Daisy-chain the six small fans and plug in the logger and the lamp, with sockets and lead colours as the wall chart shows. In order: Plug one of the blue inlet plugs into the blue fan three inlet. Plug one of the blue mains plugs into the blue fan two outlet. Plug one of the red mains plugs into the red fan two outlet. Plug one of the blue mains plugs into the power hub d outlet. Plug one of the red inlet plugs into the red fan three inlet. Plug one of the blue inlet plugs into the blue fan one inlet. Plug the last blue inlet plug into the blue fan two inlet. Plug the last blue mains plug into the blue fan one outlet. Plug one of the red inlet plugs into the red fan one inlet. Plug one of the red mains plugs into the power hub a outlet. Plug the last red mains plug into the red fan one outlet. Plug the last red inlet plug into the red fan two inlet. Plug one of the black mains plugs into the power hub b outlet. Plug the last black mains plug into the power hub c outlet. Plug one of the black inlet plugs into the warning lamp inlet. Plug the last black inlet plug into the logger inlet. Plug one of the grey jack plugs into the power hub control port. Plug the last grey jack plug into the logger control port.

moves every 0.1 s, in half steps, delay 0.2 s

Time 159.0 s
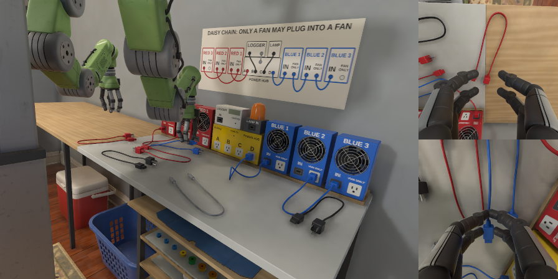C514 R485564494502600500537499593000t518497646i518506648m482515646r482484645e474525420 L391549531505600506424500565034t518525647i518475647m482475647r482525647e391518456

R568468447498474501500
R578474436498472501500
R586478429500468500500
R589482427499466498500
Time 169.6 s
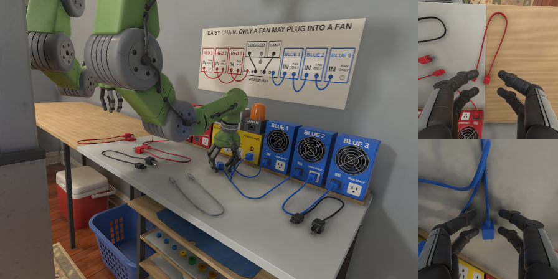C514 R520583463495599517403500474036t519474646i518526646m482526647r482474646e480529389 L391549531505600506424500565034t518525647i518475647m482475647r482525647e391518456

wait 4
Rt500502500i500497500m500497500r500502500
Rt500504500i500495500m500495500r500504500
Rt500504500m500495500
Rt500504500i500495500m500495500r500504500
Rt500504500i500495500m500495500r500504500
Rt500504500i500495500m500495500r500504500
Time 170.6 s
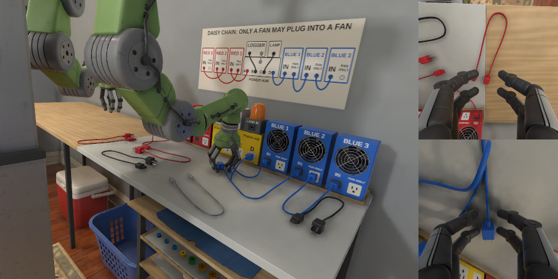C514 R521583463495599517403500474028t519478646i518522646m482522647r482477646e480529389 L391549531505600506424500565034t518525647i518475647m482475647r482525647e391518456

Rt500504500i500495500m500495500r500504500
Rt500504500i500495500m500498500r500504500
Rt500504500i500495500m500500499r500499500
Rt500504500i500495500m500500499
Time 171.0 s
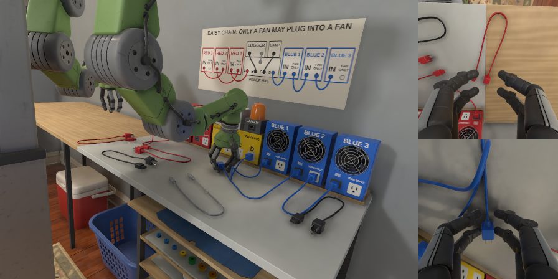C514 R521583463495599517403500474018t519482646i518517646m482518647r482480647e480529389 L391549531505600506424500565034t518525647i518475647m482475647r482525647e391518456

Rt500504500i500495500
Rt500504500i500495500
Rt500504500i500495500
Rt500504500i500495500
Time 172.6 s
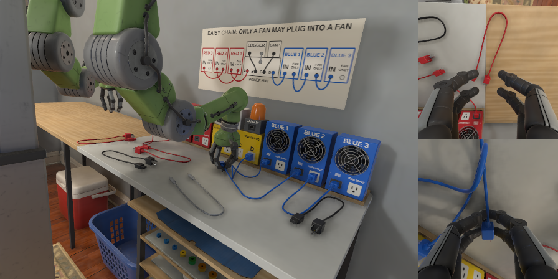C514 R521580463496599517403500474000t519494646i518504646m482515646r482482646e480528389 L391549531505600506424500565034t518525647i518475647m482475647r482525647e391518456

R494414464500530500500t500519490i500474484m500474488r500526489
R514430442501538502500t500522488i500470481m500470485r500530486
R540460427501544502500t500524486i500466477m500466482r500534483e494486471
R564484424501548502500t500527483i500463473m500463478r500537479e503490477
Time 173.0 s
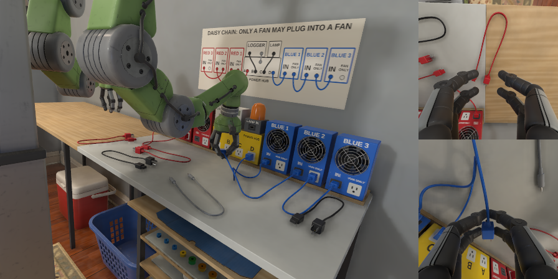C514 R520564458499598518400501490000t519494646i518504647m482516646r482482646e478526385 L391549531505600506424500565034t518525647i518475647m482475647r482525647e391518456

R581494432500550500500t500529481i500460469m500460475r500540476e513494490
R592504444500550500500e525498503
R594514455500550500500e533498508
R590534476499548498500
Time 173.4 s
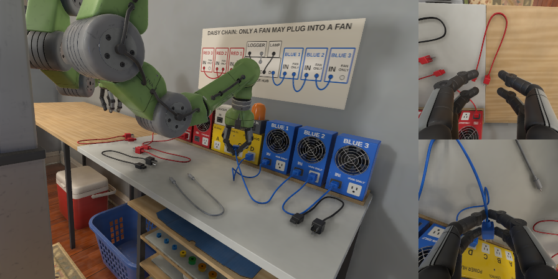C514 R533560444504598519403499524000t519494646i518504646m482516646r482482646e480525382 L391549531505600507424500565034t518525647i518475647m482475647r482525647e391518456

R585552498499546498500
R576560522501540497500
R567558537501534497500
R550544540501522497500
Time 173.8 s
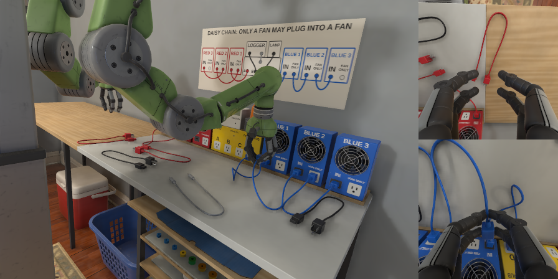C514 R552568441509598516416499554000t518495646i518504646m482516646r482482646e488527386 L391549531505600507424500565034t518525647i518475647m482475647r482525647e391518456

R538526536501512497500
R524512528
R517506520
R509504511
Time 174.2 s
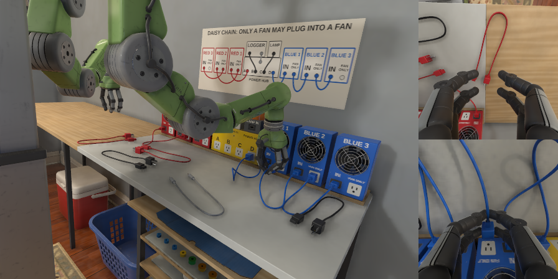C514 R562575449512598514424500565000t518495646i518504647m482516646r482482646e495526392 L392549531505600506424500565034t518525647i518475647m482475647r482525647e391518456

R503502505t500526484i500463473m500463478r500536480
Rt500521488i500470480m500470485r500529486
Rt500514493i500478488m500479491r500520492
Ri500479489m500480492r500519493
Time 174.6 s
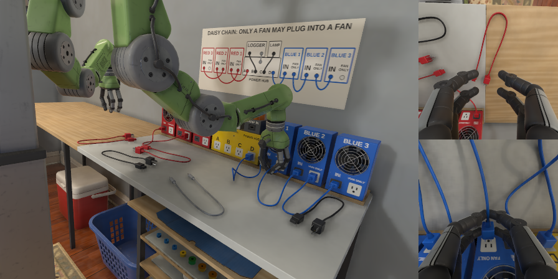C514 R564576451512598514424500565000t518495646i518504647m482516646r482482646e496525393 L391549531505600507424500565034t518525647i518475647m482475647r482525647e391518456

hold
hold
Rr500520492
hold
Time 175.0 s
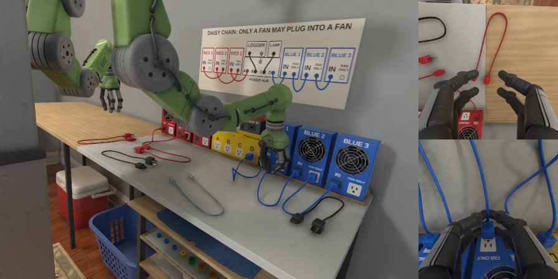C514 R564576451513598515424500565000t518494646i518504647m482516646r482482646e496525393 L391549531505600507424500565034t518525647i518475647m482475647r482525647e391518456

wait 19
Ri500479488
hold
hold
R503504501510498494500
R507504503518496487500
R505504501t500516492i500477487m500478490r500522491
R503500501507498496500t500514493i500479488m500480491r500520492
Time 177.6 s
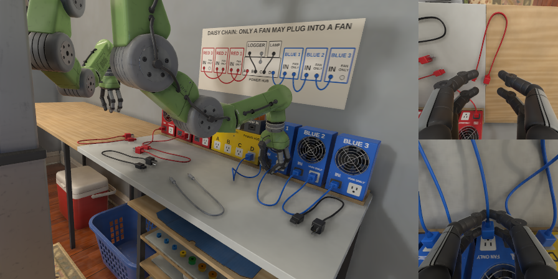C514 R564576452516597520423499564000t518494646i518504647m482516646r482482646e494527391 L391549531505600506424500565034t518525647i518475647m482475647r482525647e391518456

R501502502502500499500
R502502503
R505500504
R505502504
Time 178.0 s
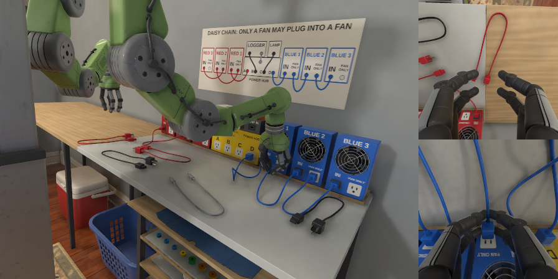C514 R565576452518596523423499564000t518494646i518504647m482516646r482482646e494528391 L391549531505600507424500565034t518525647i518475647m482475647r482525647e391518456

R505502504
R506500506
R507500508
R507502508
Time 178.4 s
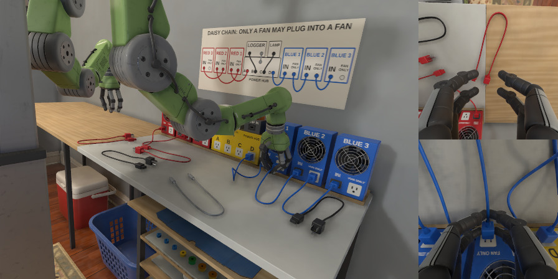C514 R566576454518596523423499564000t518494646i518504647m482516646r482482646e495527392 L391549531505600507424500565034t518525647i518475647m482475647r482525647e391518456

Rt500516492i500477487m500478490r500522491
hold
Rt500518490i500473483m500474487r500526488
Rt500521488i500470480m500470485r500530486
R503502501t500525485i500465475m500465480r500535481
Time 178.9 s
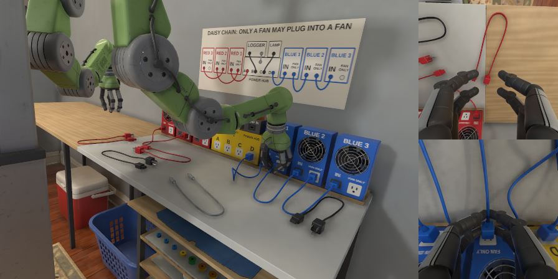C514 R567576455518596523423499564000t518494646i518504647m482516646r482482646e496527393 L391549531505600507424500565034t518525647i518475647m482475647r482525647e391518456

R508500505t500527483i500462471m500461477r500539478
R511500510t500528481i500460469m500460475r500540476
R514500515
R514500515
R518500517
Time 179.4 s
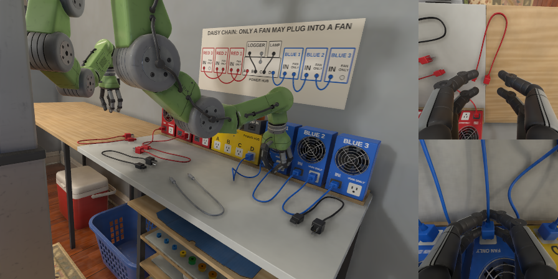C514 R568576456518596522423499564000t518495646i518504647m482516646r482482645e497526394 L391549531505600507424500565034t518525647i518475647m482475647r482525647e391518456

R519500519
hold
hold
hold
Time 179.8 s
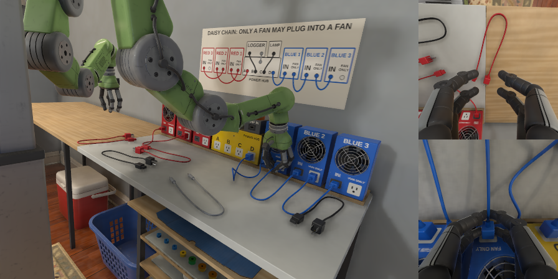C514 R569576457518596522423499564000t518495646i518504647m482516646r482483645e499525395 L391548530505600507424500565034t518525647i518475647m482475647r482525647e391518456

R508500505
R502500499
R498500497
R497500495
hold
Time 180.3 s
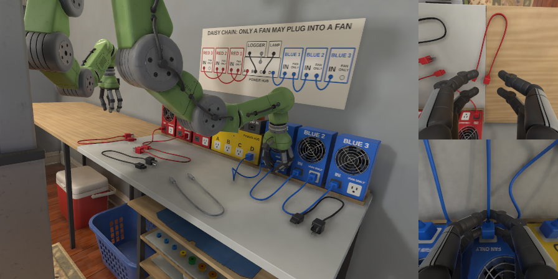C514 R569576457518596523423499564000t518495646i518504647m482516646r482483645e498526394 L391549531505600507424500565034t518525647i518475647m482475647r482525647e391518456

hold
Rt500523486i500466476m500467482r500533483
Rt500517491i500473484m500474488r500525489
Rt500514492i500477486m500477490r500522491 L504504495500496500500
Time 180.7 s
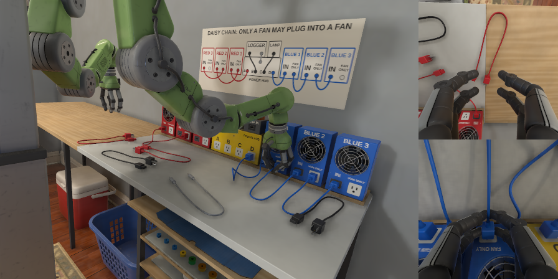C514 R569576457518596523423499564000t518495646i518504647m482516646r482483645e497526394 L391549531505600506424500565034t518525647i518475647m482475647r482525647e391518456

R499500498t500501497i500494494m500490495r500511496 L513506490500490500500
R500502500t500485500i500514499m500504500r500497500 L529510482500478500500e509502483
Rt500480501i500522501m500510501r500492501 L548516475500462500500e511502475
Ri500524501m500510501r500491501 L566522474500444500500e514502473
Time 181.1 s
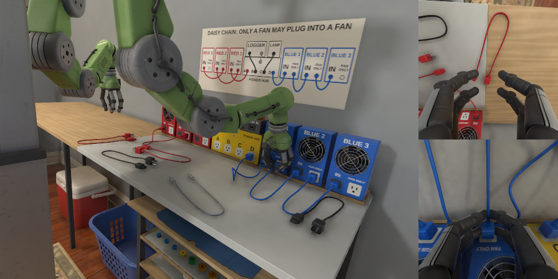C514 R569576457518596523423499564000t518493645i518505646m482517646r482482646e498526394 L393549530505600507421500562034t518525647i518475647m482475647r482525647e392519454

R502502499i500515501m500508501 L579526480499428498500e516502481
Ri500505500m500503500r500497500 L586526480499420498500e515502486
L586526476499418498500e516504488
Ri500499500r500501500e503498501 L581524467499416498500e515508491
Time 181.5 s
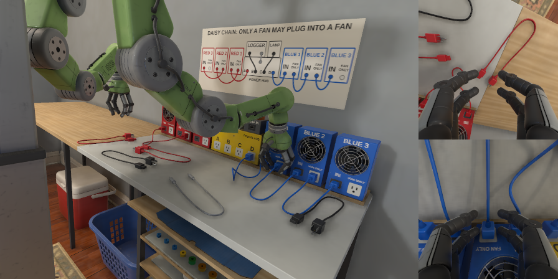C514 R569576457518596523423499564037t518474647i518527647m482526647r482473647e498526394 L407553526501600508403500524034t518525647i518475647m482475647r482525647e395521450

Re501494502 L577522461501416497500e514510492
R495494496 L572522457501416497500e512506488
R492484491 L570524453501416497500e510502489
R488470479 L567528452499416498500e512504493
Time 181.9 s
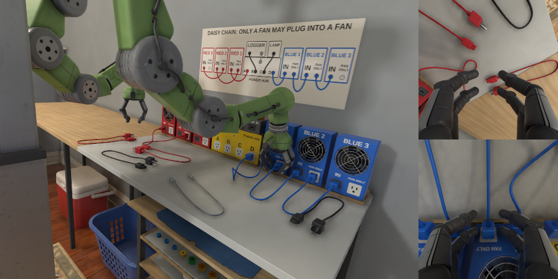C514 R569576457518596523423499564037t518474647i518527647m482526647r482474647e498525394 L424558519497600507406499466034t518525647i518475647m482475647r482525647e398523447

R484450465 L567534452499416498500e513510499
R482442443498500501500 L560544459498424497500e513518499
R485446418496500505500 L545554470501438497500
R490458399494500506500 L527552483501458497500
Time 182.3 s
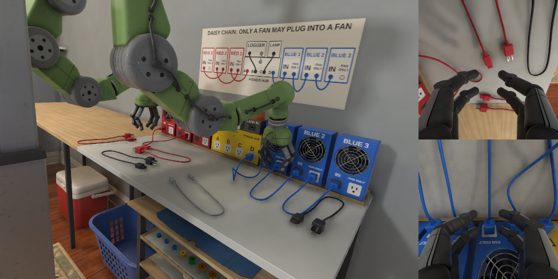C514 R567568452518596523423499564037t518474647i518527647m482526647r482474647e494525390 L438564509493600504441499419034t518525647i518475647m482475647r482525647e400526446

R492466390492500507500 L512542493501480497500
R494474386491502508500 L502528499
R494478386489502509500 L497516499
R496478385488502507500 L497508499
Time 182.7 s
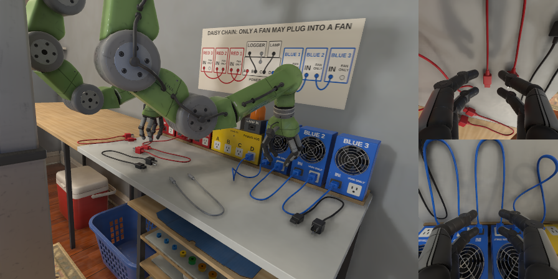C514 R565560431515597520423499564037t518474647i518527647m482526647r482474647e491524382 L443573506493600503463500407034t518525647i518475647m482475647r482525647e401531446

R496478385488500507500
R494478386489500509500
R493478385491502508500
R495480391490502506500
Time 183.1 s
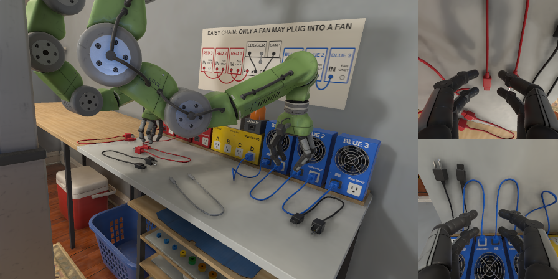C514 R564555408511599513424500565037t518474647i518527647m482526647r482474647e488521376 L443574506493600503463500407034t518525647i518475647m482475647r482525647e401531445

R497482402491500505500
R496488423493500504500
R497492448
R497496472497500502500
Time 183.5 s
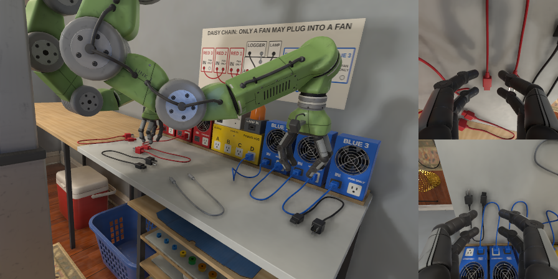C514 R563550387507599509424500565037t518474647i518527647m482526647r482474647e487516372 L443574506494600503463500407034t518525647i518475647m482475647r482525647e401531445

hold
R498502497
hold
hold
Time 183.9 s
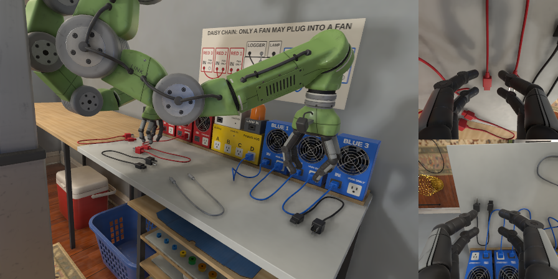C514 R563549382506600507424500565037t518474647i518527647m482526647r482474647e487515371 L443574506494600503463500407034t518525647i518475647m482475647r482525647e401531445

L500512500
L501522502
L501534502
L500542500497500499500
L500538500
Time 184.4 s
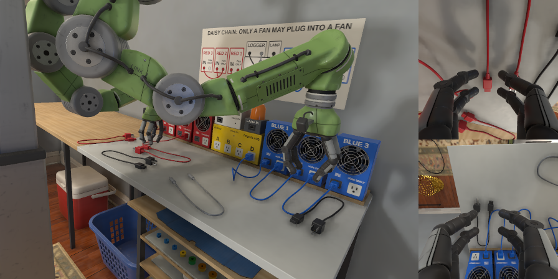C514 R563549382506600507424500565037t518474647i518527647m482526647r482474647e487515371 L444577507493600503463500407034t518525647i518475647m482475647r482525647e401532446

L498528501
L497516499502500499500
hold
hold
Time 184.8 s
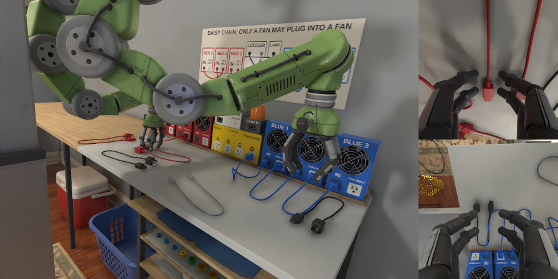C514 R563549382506600507424500565037t518474647i518527647m482526647r482474647e487515371 L444583507494600502463499407034t518525647i518475647m482475647r482525647e401534445

L497506499
hold
hold
Lt500497500i500502500m500504499r500497499
Lt500495500i500504500m500506500r500494500
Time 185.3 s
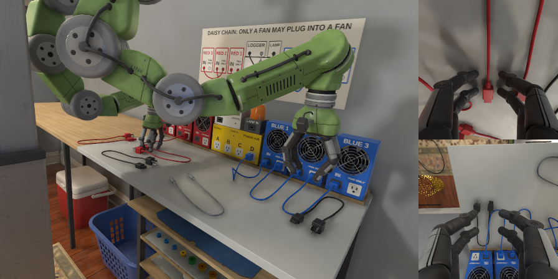C514 R563549382506600507424500565037t518474647i518527647m482526647r482474647e487515371 L444584507494600502463500407034t518525646i518475646m482475647r482525647e401534445

hold
Lt500495500i500504500m500505500r500495500
Lt500495500i500504500m500506500r500495500
Lt500495500i500504500m500506500r500495500
Lt500495500i500504500m500505500r500495500
